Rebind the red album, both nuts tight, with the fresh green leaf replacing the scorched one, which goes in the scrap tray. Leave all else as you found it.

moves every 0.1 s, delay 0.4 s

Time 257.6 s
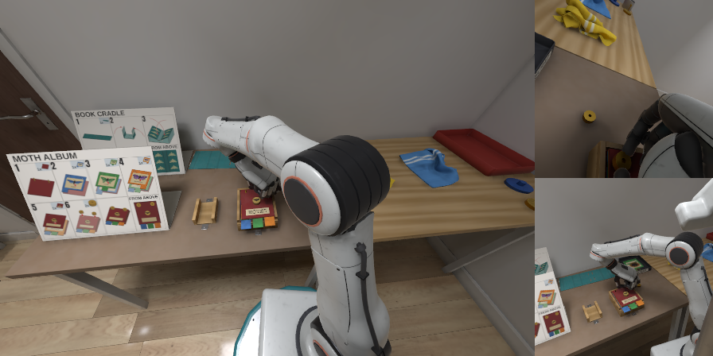C545 R496634365500600501587501450006t523547654i526587656m509561592r486559582l470558574e517541292

R502500500500541502500t504510496i501493497m500501499r500501499
R502499499499520502500
hold
hold
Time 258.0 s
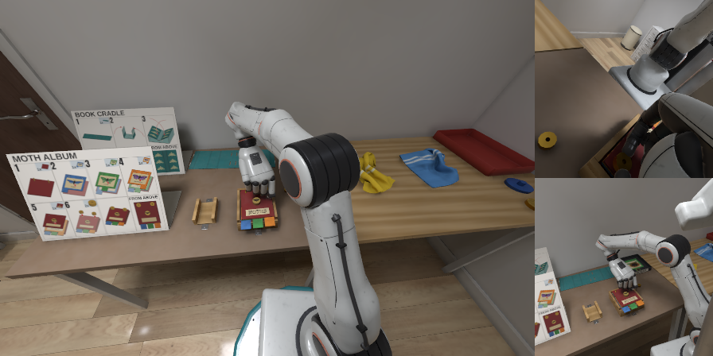C545 R495634366502600501522500402007t522546654i526587656m509563590r486560580l469559573e520547303

R501500499501501501500t504508497i501495498
R501500499501498501500t501503499i500498499
R501499498500480500500t500499500i500501500
R502500497500459500500t500499500i500501500
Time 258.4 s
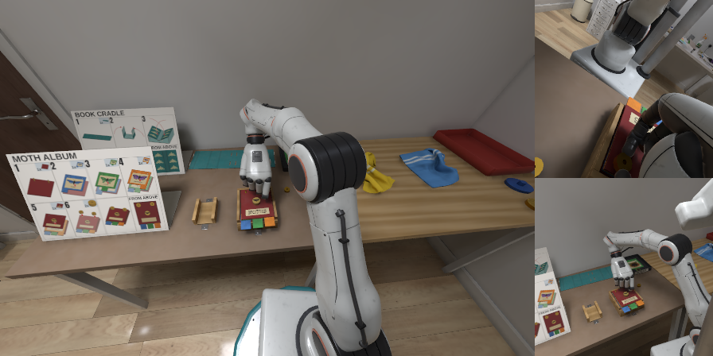C545 R495634366501600499505499400008t522546654i525587656m509564589r486561580l469559572e522547305

R501500497501449500500t500498500i500502500
R502499498501446499500t500498500i500502500
R502499498500445498500i500502500
R502499498500445498500
